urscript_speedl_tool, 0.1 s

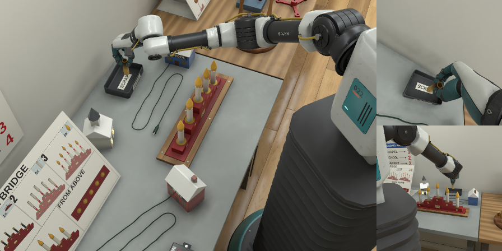R -228 1118 1088, -4 100 2, -88 -5 47, 10, tips 15 33 124, 24 57 125, 6 59 125, -10 43 56, -22 42 51. Base. Camera 1236, 0 81 59, 100 0 0

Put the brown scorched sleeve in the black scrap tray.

speedl(in_tool([0.000, 0.000, 0.003, 0.00, 0.00, 0.00]), a=5)
rq_move(255)
set_thumb([0.000, 0.000, 0.000])
set_index([0.000, 0.000, 0.000])
set_middle([0.000, 0.000, 0.000])
set_ring([0.000, 0.000, 0.000])
set_little([0.000, 0.000, 0.000])
set_base([0.000, 0.000, 0.00])
